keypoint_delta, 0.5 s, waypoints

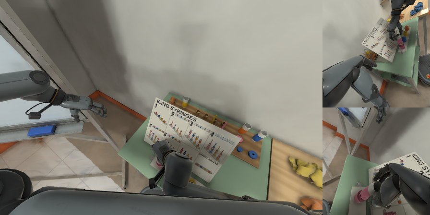R -7 580 165, 1 100 0, -45 0 90, 44, tips 17 16 123, 26 77 124, 6 77 125, -13 40 65. L -330 470 312, 0 100 0, -96 0 -29, 96, tips 17 12 122, 29 -106 123, 6 -107 125, -13 -40 66. Base. Camera 724, 0 79 62, 100 0 0

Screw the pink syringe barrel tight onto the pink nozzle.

R501500500538500553458500446t500500500i500500500m500500500r500500501 L499501501t500500500i500500500m500500500r500500500 B500500500
